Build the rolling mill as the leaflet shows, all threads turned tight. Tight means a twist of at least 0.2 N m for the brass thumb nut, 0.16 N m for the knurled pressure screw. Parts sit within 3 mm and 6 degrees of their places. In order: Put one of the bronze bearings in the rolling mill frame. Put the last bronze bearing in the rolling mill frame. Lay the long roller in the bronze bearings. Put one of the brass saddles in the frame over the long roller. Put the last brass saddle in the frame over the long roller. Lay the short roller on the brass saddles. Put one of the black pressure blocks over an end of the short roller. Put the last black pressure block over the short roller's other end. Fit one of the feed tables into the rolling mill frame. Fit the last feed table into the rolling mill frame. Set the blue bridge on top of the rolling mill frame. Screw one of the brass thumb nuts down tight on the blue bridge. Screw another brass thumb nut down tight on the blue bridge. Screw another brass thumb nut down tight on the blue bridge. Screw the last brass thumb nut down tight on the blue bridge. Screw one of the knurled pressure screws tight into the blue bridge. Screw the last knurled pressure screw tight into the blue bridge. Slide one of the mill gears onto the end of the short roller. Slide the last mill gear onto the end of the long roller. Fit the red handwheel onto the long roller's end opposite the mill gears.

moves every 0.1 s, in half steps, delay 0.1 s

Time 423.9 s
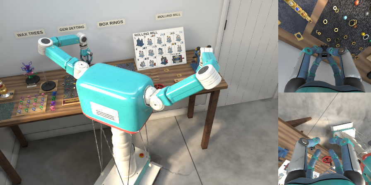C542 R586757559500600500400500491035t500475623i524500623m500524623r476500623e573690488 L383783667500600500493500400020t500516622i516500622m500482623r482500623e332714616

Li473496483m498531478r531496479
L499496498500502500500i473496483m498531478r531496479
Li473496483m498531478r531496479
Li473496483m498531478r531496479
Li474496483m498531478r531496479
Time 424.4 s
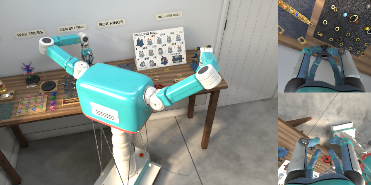C542 R586757559500600500400500491035t500475623i524500623m500524623r476500623e573690488 L384783668500600500483500401020t500516622i516500622m500482623r482500623e333714618

Li474496483m498531478r531496479 B494500497
Li474496483m498531478r531496479 B482500491
Li474496483m498531478r531496479 B470500482
Li474496483m498531478r531496479 B459501475
R498496494 L499496496i474496483m498532478r531496479 B450501469
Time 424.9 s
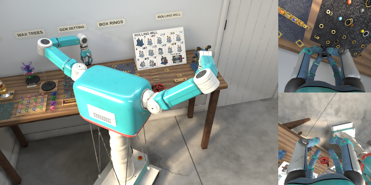C542 R582757547500600500400500493035t500475623i524500623m500524623r476500623e569691480 L383784662500600500481500402020t500516622i516500622m500482623r482500623e331714614

Li474496484m498532478r531496479 B443500466
Li474496484m498532478r531496479 B438500461
R498496494 Li474496484m498532478r531496479 B437500457
L500496497i474496484m498532478r531496479 B437500455
Li474496484m498532478r531496479 B440500454
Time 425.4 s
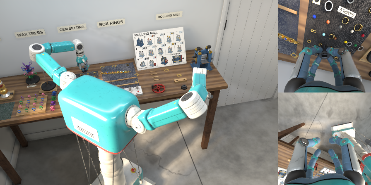C542 R566756507500600500400500503035t500475623i524500623m500524623r476500623e547691443 L379783640500600500472500404020t500516622i516500622m500482623r482500623e323714599

Li474495484m498532478r531496479 B446500454
Li474495484m498532478r531496479 B455500458
Li474495484m498532478r531496479 B466500462
R502500503 L502498503i474495484m498532478r531496479 B477500468
Li474495484m498532478r531496479 B489500476
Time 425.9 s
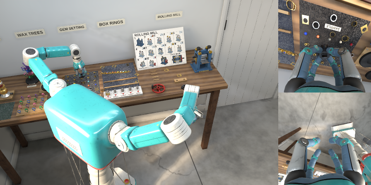C542 R552757475500600500401500512035t500475623i524500623m500524623r476500623e526691411 L377783624500600500463500407020t500516622i516500622m500482623r482500623e317714587

Li474495484m498532478r531496479 B502500481
Li474495484m498532478r531495479 B513500481
Li474495484m498532478r531495479 B524500478
Li474495484m498532478r531495479 B534500472
Li475495485m498532478r531495479 B543500466
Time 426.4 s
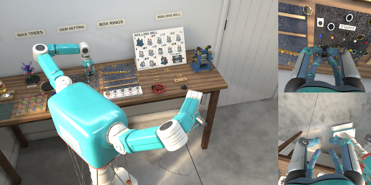C542 R555756466500600500402500521035t500475623i524500623m500524623r476500623e521691403 L396783631501600500454500411020t500516622i516500622m500482623r482500623e330714598

Li475495485m498532478r531495479 B551499457
Li475495485m498532478r531495479 B557498447
Li475495485m498532478r531495479 B562498442
Li475495485m498532478r531495479 B566496440
L503498500i475495485m498532478r531495479 B567495438
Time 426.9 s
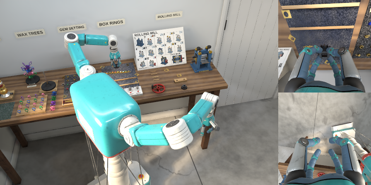C542 R572756460500600500408500540035t500475623i524500623m500524623r476500623e527691404 L447783653500600500438500421020t500516622i516500622m500482623r483500623e373714630

Li475495485m498532478r531495479 B567494440
Li475495485m498532478r531495479 B564493448
Li475495485m498532478r531495479 B561492457
Li475494485m498532478r531495479 B555491466
Li475494485m498532478r531495479 B547490473
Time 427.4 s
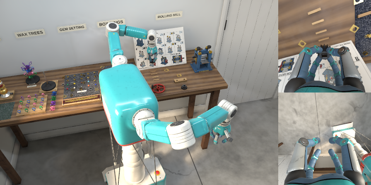C542 R588757445500600500422500562035t500475623i524500623m500524623r476500623e529691403 L518784664500600500420500440020t500516622i516500622m500482623r483500623e441715661

L496496498i475494485m498532478r531495479 B538489482
R497496500 L492494499i475494485m498532478r531495479 B529488493
Li475494485m498532478r531495479 B519487503
Li475494485m498532478r531495479 B509487512
Li475494485m498532478r531495479
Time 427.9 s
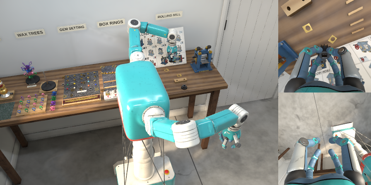C542 R596757439500600500429500570035t500475623i524500623m500524623r476500623e533690404 L550784664500600500414500449020t500516622i516500622m500482623r483500623e479714671

Li475494485m498532477r531495478
Li475494485m498532477r531495478
Lt499481488i475494485m498532477r531495478
Li475494485m498532477r531494479
Li475494485m498532477r531494479
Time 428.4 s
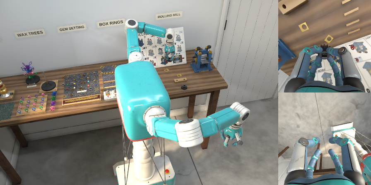C542 R598757442500600500427500568035t500475623i524500623m500524623r476500623e537690405 L546784665500600500415500447020t500516622i516500622m500482623r483500623e475714670

Li475494485m498532477r531494479
Li475494485m498532477r531494479
Li475494485m498532477r531494479
Li475494485m498532477r531494479 B500500500
Li475494485m498532477r531494479
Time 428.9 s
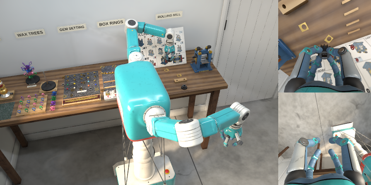C542 R598757442500600500427500568035t500475623i524500623m500524623r476500623e537690405 L546784665500600500415500447020t500516622i516500622m500482623r483500623e475714670

Li475494485m498532477r531494479
Li475493485m498532477r531494479e500510503
Li476493485m498532477r531494479
Li476493485m498532477r531494479
Li476493485m498532477r531494479e500510503
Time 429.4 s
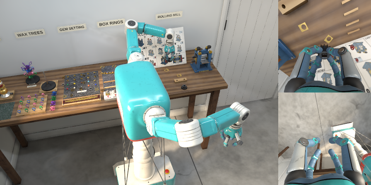C542 R598757442500600500427500568035t500475623i524500623m500524623r476500623e537691405 L546784665500600500415500447020t500516622i516500622m500482623r483500623e475716671

Li476493486m498532477r531494479
Li476493486m498532477r531494479e498514504
Li476493486m498532477r531494479
Li476493486m498532478r531494479e500512503
Li476493486m498532478r531494479
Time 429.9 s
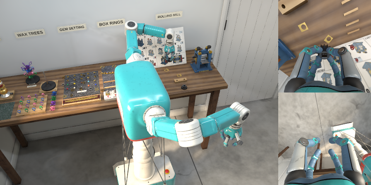C542 R598757442500600500427500568035t500475623i524500623m500524623r476500623e537690405 L545784665500600500415500447020t500516622i516500622m500482623r483500623e474718671

Li476493486m498532477r531494479e500516503
Li476493486m498532477r531494479e498520504
Li476493486m498532477r531494479e498520504
Li476493486m498532477r531494479e498520504
Li476493486m498532477r531494479e501524504
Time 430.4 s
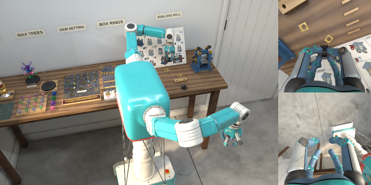C542 R598757442500600500427500568035t500475623i524500623m500524623r476500623e537690405 L546784665500600500415500447020t500516622i517500623m500482623r483500623e474722672

Lt499481489i476493486m498532477r531493479e499532506
Lt499481489i476493486m498532477r531493479e502538506
Lt499481489i476493486m498532477r531493479e502544506
L502496496499498498500t499481489i476493486m498532477r531493479e499546506
L511492489494492489500i476492486m498532477r531493479e497532502
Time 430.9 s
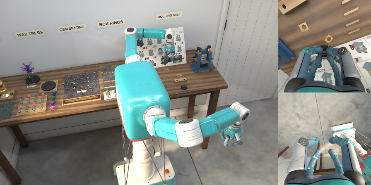C542 R598757442500600500427500568035t500475623i524500623m500524623r476500623e537691405 L546784665500600499415500447020t500516622i517500623m500482623r483500623e474731674

L526488478488484479500i476492486m498532477r531493479
L536486465481476469500i476492486m498532477r531493479
L544486458475470464500i476492486m498532477r531493479
L546486459471468462500i476492486m497532477r531493479
L548484460469466463500t499481489i476492486m497532477r531493479
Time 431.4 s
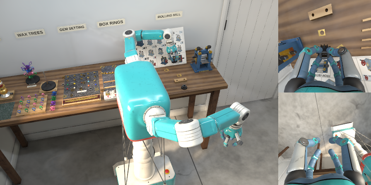C542 R598757442500600500427500568035t500475623i524500623m500524623r476500623e537690405 L555781657526596486429509430020t500516622i517500623m500482623r483500623e470737674

L546482464466464466500t499481489i476492486m497532477r531493479
L544482468466464466500t499481489i476492486m497532477r531493479
L543488474464462467500t499481489i476492486m497532477r531493479
L544494478464462467500t499481489i476492486m497532477r530493479
L539502485461462467500t499481489i476492486m497532477r530493479
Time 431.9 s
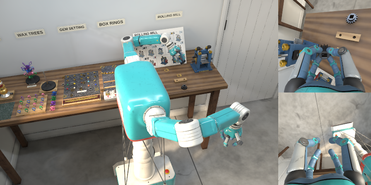C542 R598757442500600500427500568035t500475623i524500623m500524623r476500623e537690405 L569778648561575474460500408020t500516622i517500623m500482623r483500623e466749673

L531508494461460467500t499481489i476492486m497532477r530493479
L522512503461460469500t499481489i476492487m497532477r530493480e476602466
L515510509461462469500t499481489i476492487m497532477r530493480e477610454
L507510515460462468500t499481489i476492486m497532477r530493479
L500512523461462467500t499481489i476492486m497532477r531493480
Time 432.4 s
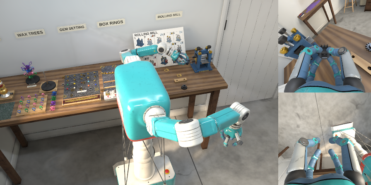C542 R598757442500600500427500568035t500475623i524500623m500524623r476500623e537690405 L576780648588543479491472404020t500516622i517500623m500482623r483500623e461773666

L493512531461460467500t499481489i476492486m497532477r530493480
L487512535461462467500t499481489i476492486m497532477r530492480
L482514539463462465500t499481489i476492486m497532477r530492480
L482514542467464467500i476492486m497532477r530492480
L497498500500500500500i476492486m497532477r530492480
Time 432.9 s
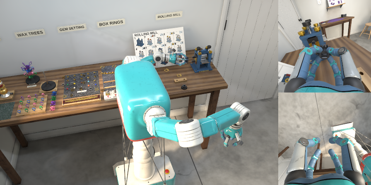C542 R598757442500600500427500568035t500475623i524500623m500524623r476500623e537690405 L575782655599517498508446416020t500516622i517500623m500482623r483500623e455796647

Li476492486m497532477r530492480
Li476492486m497532477r530492480
Li476492486m497532477r530492480
Li476492486m497532477r530492480
L498498501i476492486m497532477r530492480
Lt499482489i476492486m497532477r530492480e496490508
Lt499482489i476492486m497532477r530492480e493484513
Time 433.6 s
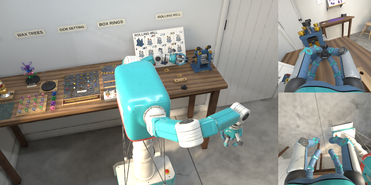C542 R598757442500600500427500568035t500475623i524500623m500524623r476500623e537690405 L575782656599517498508446416020t500516622i517500623m500482623r483500623e455796647

L497494500t499482489i476492485m497532477r530492480e493482513
Lt499482489i476492485m497532477r530492480
Lt499482489i476492485m497532477r530492480
Lt499482489i476492486m497532477r529491481
Lt499482489i476492486m497532477r529491481
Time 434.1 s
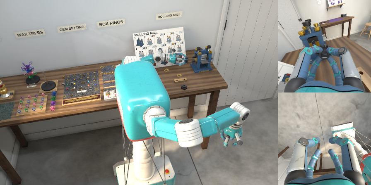C542 R598757442500600500427500568035t500475623i524500623m500524623r476500623e537690405 L575782656599516498508446416020t500516622i516500623m500482623r483500623e453793650

Lt499482489i476492486m497532477r529491481
Lt499482489i476492486m497532477r529491481e492476519
Lt499482489i476492486m497532477r529491481e485452537
Lt499482489i476492486m497532477r530491481e487444538
Lt499482489i476492486m497532477r529491481e490448533
Lt499482489i476492486m497532477r529491481e494452528
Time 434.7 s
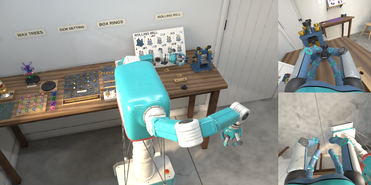C542 R598757442500600500427500568035t500475623i524500623m500524623r476500623e537691405 L575782656599516499508446416020t500516622i516500623m500482623r483500623e451785655

Lt499482489i476492486m497532477r529491481e496458524
Lt499482489i476492486m497532477r530491481e499466518
L499498498t499482489i476492486m497532477r530491481
Lt499482489i476492486m497532477r529491481
Lt499482489i476492486m497532477r530491481
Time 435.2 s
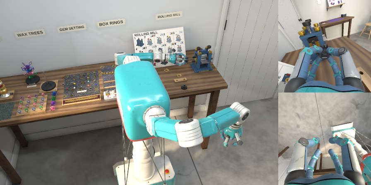C542 R598757442500600500427500568035t500475623i524500623m500524623r476500623e537690405 L575782656599517498508446416020t500516622i516500623m500482623r483500623e450775661

L500496500t499482489i476492486m497532477r530491480
Lt499482489i476492486m497532477r530491480
L499494498498504497500t499482489i476492486m497532477r530491481
L498486497493510491500t499482489i476492486m497532477r529491481
L498478497486514485500t499482489i476492486m497532477r529491481
L498474497484516482500t499482489i477492486m497532477r530491481
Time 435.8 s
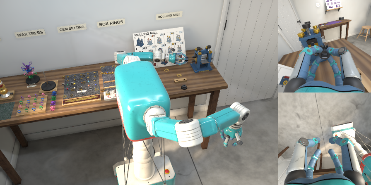C542 R598757442500600500427500568035t500475623i524500623m500524623r476500623e537690405 L575780655599512493501442418020t500516622i516500623m500482623r482500623e450773662

L496474495484516482500t499482489i477492486m497532477r530491480
L498476494484516482500t499482489i477492486m497532477r530491481
L498476494485516481500t499482489i476492486m497532477r530491481
L496474495485516481500t499482489i476492486m497532477r530491481e516460518
L496478495487514487500t499482489i477491486m497532477r530491481e517464515
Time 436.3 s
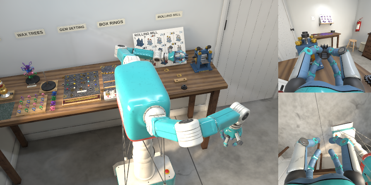C542 R598757442500600500427500568035t500475623i524500623m500524623r476500623e537690405 L574773654597493478479432430020t500516622i516500623m500482623r483500623e451762667

L499486498494508492500t499482489i477491486m497532477r530491481e511484507
Lt499482489i477491486m497532477r530491481e504498502
Lt499482489i477491486m497532477r530491480
Lt499482489i477491486m497532477r530491480
Lt499482489i477491486m497532477r530491481
Lt499482489i477491486m497532477r530491481e508478507
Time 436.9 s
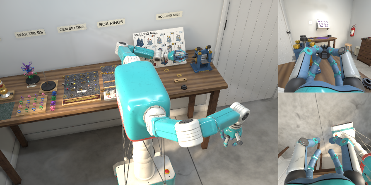C542 R598757442500600500427500568035t500475623i524500623m500524623r476500623e537690405 L574771653596487474472430434020t500516622i516500623m500482623r483500623e453758669

Lt499482489i477491486m497532477r530491481e514460512
Lt499482489i477491486m497532477r530491480e521448514
L500498497t499482489i477491486m497532477r530491480e523448513
Lt499482489i477491486m497532477r530491481e524446512
Lt499482489i477491486m497532477r530491481e529448511
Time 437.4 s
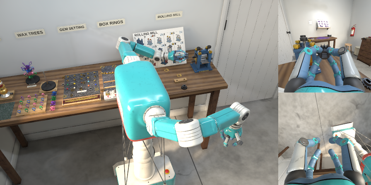C542 R598757442500600500427500568035t500475623i524500623m500524623r476500623e537690405 L574771653596487474472430434020t500516622i516500623m500482623r483500623e457747671

Lt499482489i477491486m497532477r530491481e526450508
Lt499482489i477491486m497532477r530491481e526458505
Lt499482489i477491486m497532477r530491481e522470503
Lt499482489i477491486m497532477r530491481e517472502
L500494500t499482489i477491486m497532477r530491481
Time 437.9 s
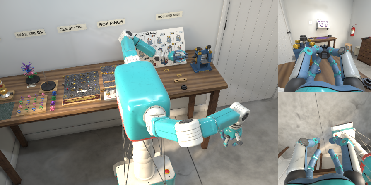C542 R598757442500600500427500568035t500475623i524500623m500524623r476500623e537691405 L574772653596487474473430434020t500516622i516500623m500482623r483500623e464736673

Lt499482489i477491486m497532477r530491481
L497498500t499482489i477491486m497532477r530491481
Lt499482489i477491486m497532477r530491481
Lt499481489i477491486m497532477r530491481
L500502503498496501500t499481489i477491486m497532477r530491481
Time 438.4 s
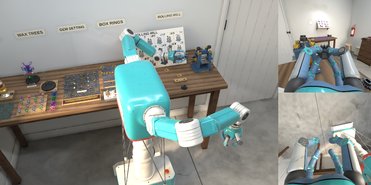C542 R598757442500600500427500568035t500475623i524500623m500524623r476500623e537690405 L574771653596487474473430434020t500516622i516500623m500482623r483500623e466733673

L499512511498484504500t499482489i477491486m497532477r530491481
L496522518501474507500t499482489i477491486m497532477r530491481
L496524521502472509500t499481489i477491486m496532477r530491481
L498524520499472508500t499481489i477491486m496532477r530491481
L498524520499472508500t499481489i477491486m496532477r530491481
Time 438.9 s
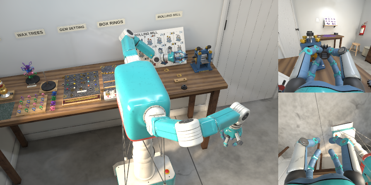C542 R598757442500600500427500568035t500475623i524500623m500524623r476500623e537690405 L574776657599492489487429430020t500516622i516500623m500482623r483500623e465735673

L498524520501472507500t499481489i477491486m496532477r530491481
L496526521501470507500t499481489i477491486m496532477r530491481
L497520515501476507500t499481489i477491486m496532477r530491481
L498508507501488504500t499481489i477491486m496532477r530491481
L498500501t499481489i477491486m496532477r530491481
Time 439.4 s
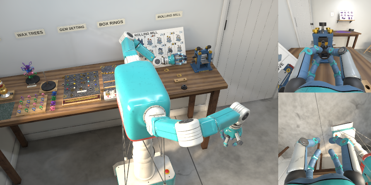C542 R598757442500600500427500568035t500475623i524500623m500524623r476500623e537690405 L573783663599499515510429430020t500516622i516500623m500482623r483500623e465741673

Lt499481489i477491486m496532477r530491481
Lt499481489i477491486m496532477r530491481
Lt499481489i477491486m496532477r530491481
L500496500t499481489i477491486m496532477r530491481
Lt499481489i477491486m496532477r530491481
Lt499481489i477491486m496532477r530491481
L508496501503500500500t499481489i477491486m496532477r530491481
L529498505510500503500t499481489i477491486m496532477r530491481
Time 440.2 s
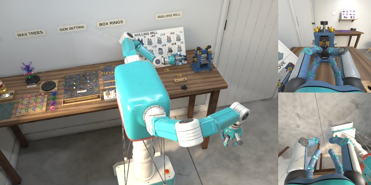C542 R598757442500600500427500568035t500475623i524500623m500524623r476500623e537690405 L573784663599500516511430430020t500516622i516500623m500482623r483500623e465741673

L543500507512498503500t499481488i477491486m496532477r530491481
L548498506t499481488i477491486m496532477r529491481
L536496505503500500500t499481488i477491486m496532477r529491481
L517496502t499481489i477491487m496532477r530491481
Lt499481489i477491487m496532477r530491481
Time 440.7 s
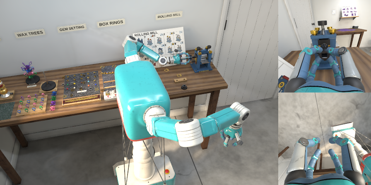C542 R598757442500600500427500568035t500475623i524500623m500524623r476500623e537690405 L584784665599500517513434426020t500516622i516500623m500482623r482500623e470748673

Lt499481489i477491487m496532477r530491481
Lt499481489i477491486m496532477r529491481
L500498500t499481488i477491486m496532477r529491481
L506498501t499481489i477491487m496532477r530491481
L510496503t499481489i477491487m496532477r530491481
L510496503t499481489i477491487m496532477r530491481
L508498501t499481488i477491486m496532477r529491481
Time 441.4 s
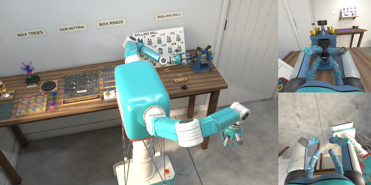C542 R598757442500600500427500568035t500475623i524500623m500524623r476500623e537690405 L585784665599500517513434426020t500516622i516500623m500482623r483500623e471750673

L508498501t499481488i477491486m496532477r529491481
L510498503497500500500t499481489i477491487m496532477r530491481
L510498503492500499500t499481489i477491487m496532477r530491481
L510496503490498497500t499481489i477491487m496532477r530491481
L508498501t499481489i477491487m496532477r530491481
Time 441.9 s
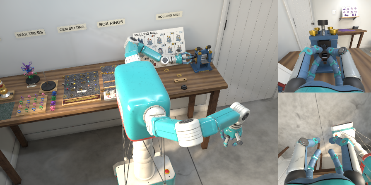C542 R598757442500600500427500568035t500475623i524500623m500524623r476500623e537690405 L588784666599500517512432427020t500516622i516500623m500482623r483500623e472752673

L508498501t499481488i477491486m496532477r529491481
L508498501t499481488i477491486m496532477r530492481
L507498502t499481489i477491487m496532477r530492481
L507498502t499481488i477491486m496532476r530492480
L508498501t499481489i477491487m496532477r530492481
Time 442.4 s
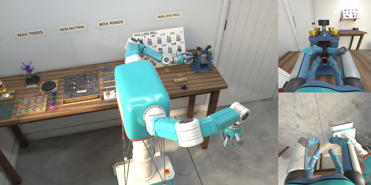C542 R598757442500600500427500568035t500475623i524500623m500524623r476500623e537690405 L590784666598500517512431429020t500516622i516500623m500482623r483500623e474754673

L508498501t499481488i477491486m496532477r529492481
L508498501t499481488i477491486m496532477r529492481
L508498501t499481488i477491486m496532477r530492481
L506498501t499481488i477491486m496532477r529492481
L500498500t499481488i477491486m496532477r529491481
